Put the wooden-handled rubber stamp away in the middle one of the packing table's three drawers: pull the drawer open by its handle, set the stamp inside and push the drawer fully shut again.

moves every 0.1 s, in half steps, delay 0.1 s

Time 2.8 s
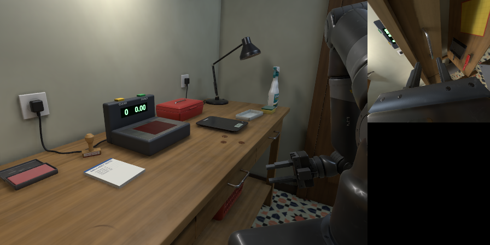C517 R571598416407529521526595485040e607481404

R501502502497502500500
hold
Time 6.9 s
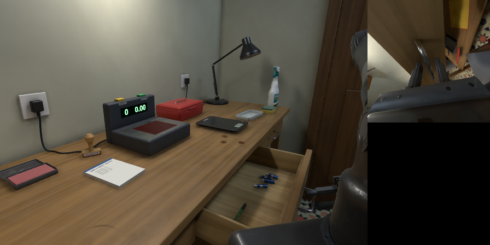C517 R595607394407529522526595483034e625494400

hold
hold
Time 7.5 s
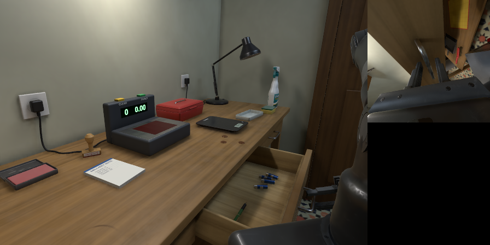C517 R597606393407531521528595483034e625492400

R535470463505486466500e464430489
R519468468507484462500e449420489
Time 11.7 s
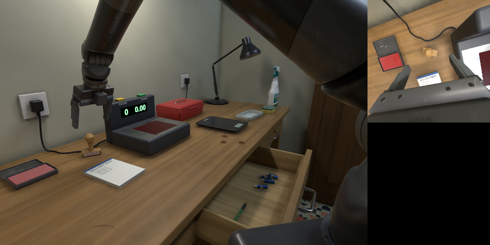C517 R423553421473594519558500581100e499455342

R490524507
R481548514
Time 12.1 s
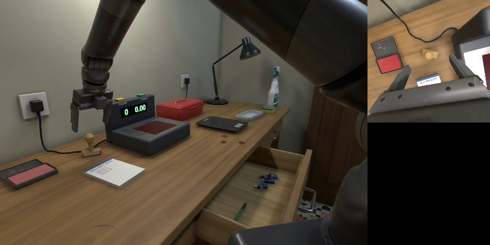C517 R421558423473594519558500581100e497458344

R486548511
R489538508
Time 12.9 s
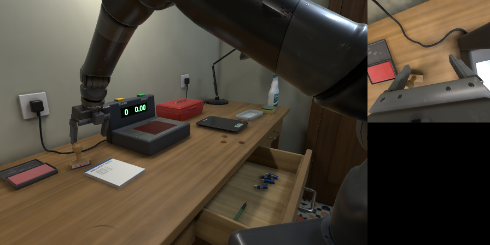C517 R417569425473594519558500581100e493466348

R469478443
R477484422
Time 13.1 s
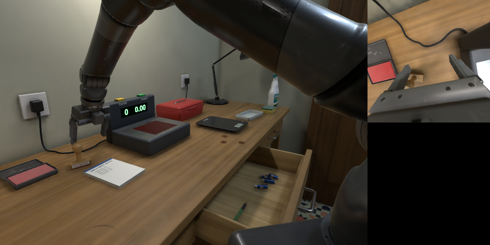C517 R416568424473594519559500581100e492466346

R501500424
R513510435
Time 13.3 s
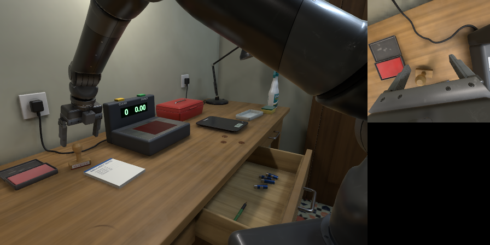C517 R413566416473594520558500581100e492464341

R518516454e501486464
R516512478499500498500
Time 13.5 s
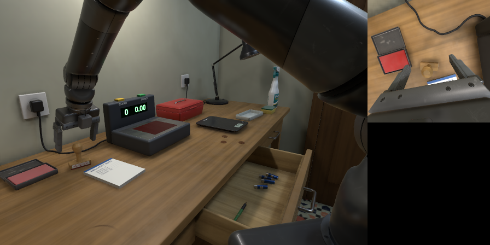C517 R414567408472594520558500581100e493461336

hold
hold
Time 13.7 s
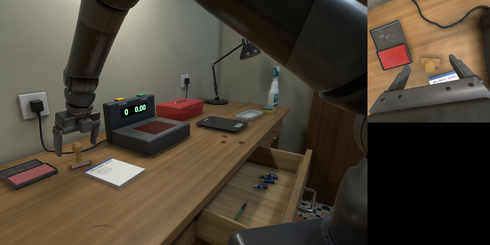C517 R416569406473594519558500581100e492460333

hold
R500500500500500500460
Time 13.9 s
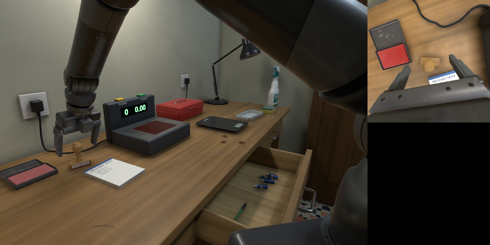C517 R416569406473594519558500581100e492460333

R500500500500500500460
R500500500500500500460
hold
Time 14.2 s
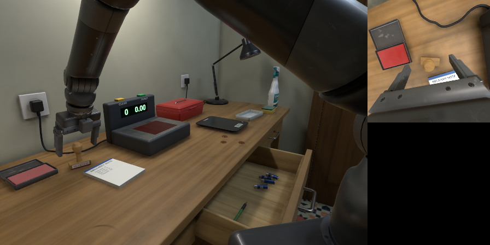C517 R416569406473594519558500581095e492460334

R500500500500500500460
R500500500500500500460
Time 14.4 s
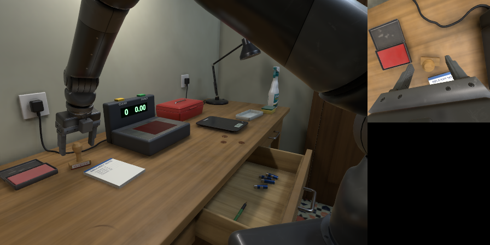C517 R416569406473594519558500581077e492460334

R500500500500500500460
R500498500500500500460
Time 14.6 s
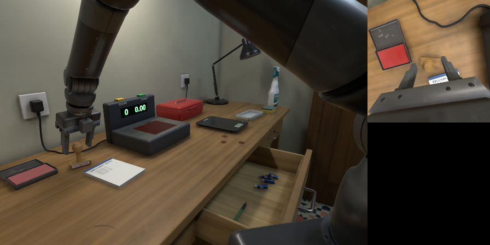C517 R416569406473594519558500581059e492460334

R500498500500500500460
R500498500500500500460
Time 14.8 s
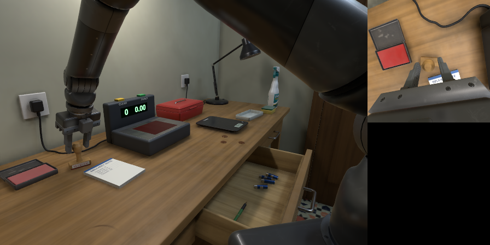C517 R416569406473594519558500581041e492460334

R500500500500500500464
hold
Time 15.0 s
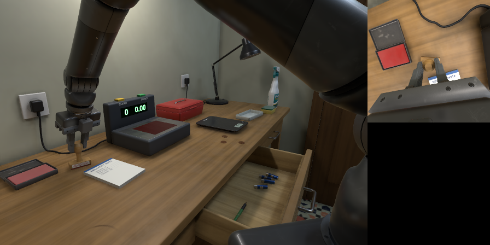C517 R416569406473594519558500581029e492460333

R500494500
R505466504
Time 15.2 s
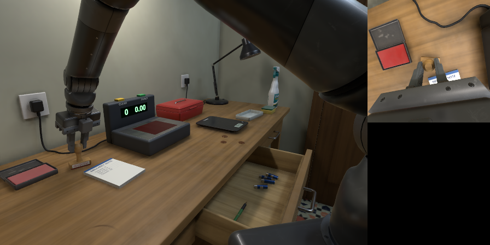C517 R416569406473594519558500581028e492460334

R517438510500498500500
R548432514500494500500
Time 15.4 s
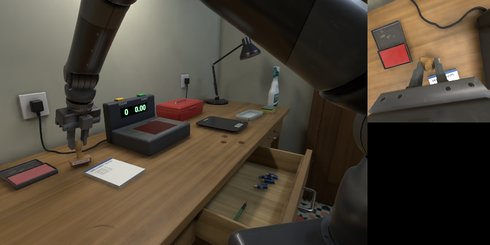C517 R417564406473594519558500581028e493459333

R577448512500490500500
R597466499500490500500
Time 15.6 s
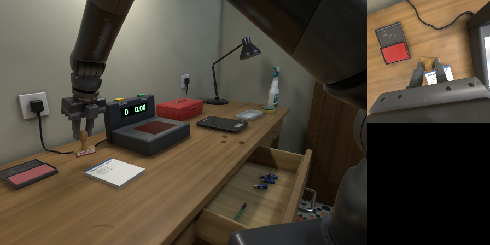C517 R423558408472594519556500583028e497454333

R605486486500492500500
R608496476500492500500
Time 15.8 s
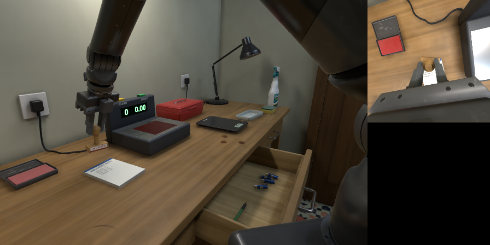C517 R434555407471594518553500585028e505446334

R607502472499492498500
R606502470499494498500
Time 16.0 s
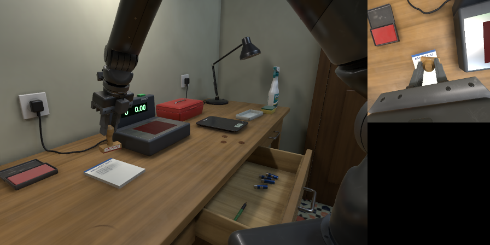C517 R445555404471594517550500586028e512440333

R606502475500494497500
R608500481499494498500
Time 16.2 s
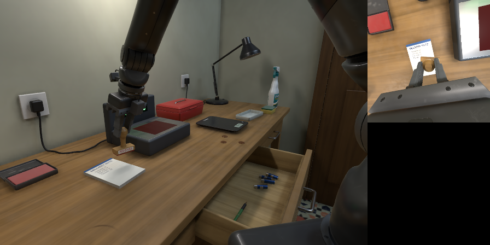C517 R456555401471594516549500587028e520435333

R609500488500494500500
R610498497500494500500
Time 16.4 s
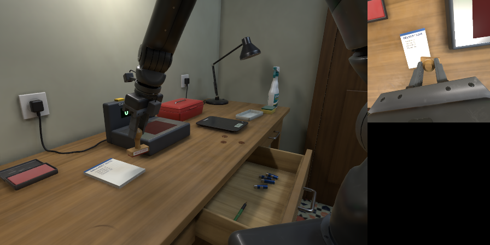C517 R467555399470594516546500589028e527430333

R609498505499492498500
R609498515499492498500
